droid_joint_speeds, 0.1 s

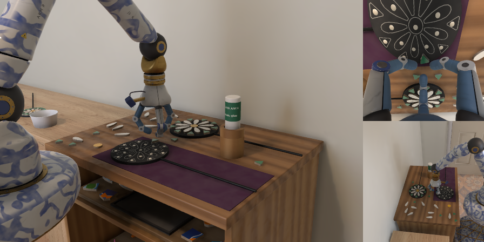R joints 9 24 1 115 0 42 -64, 464 -57 32, -1 1 -100, 55 84 0, 29, tips 0 -23 133, 20 11 133, -19 11 133. Torso joints 489. Base. Camera -233 -760 391, 72 62 -31, 65 -76 -3

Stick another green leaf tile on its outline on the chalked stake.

[-0.15, 0.21, -0.28, -0.41, 0.17, 0.27, 1.05, 0.79, 0.000, 0.000, 0.000, 0.000, 0.000, 0.000, 0.000, 0.000, 0.000, 0.000, 0.000, 0.000, 0.00]
